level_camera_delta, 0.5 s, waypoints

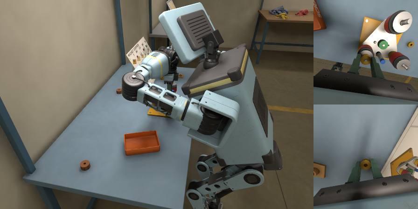R 36 759 1512, 1 100 0, -94 1 -34, 28. L 66 611 1045, 0 100 0, 21 0 98, 29. Base. Camera 774, -1 56 83, 100 1 0

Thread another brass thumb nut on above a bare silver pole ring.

R500500500500500500490 L499499501500627500488 B500500500
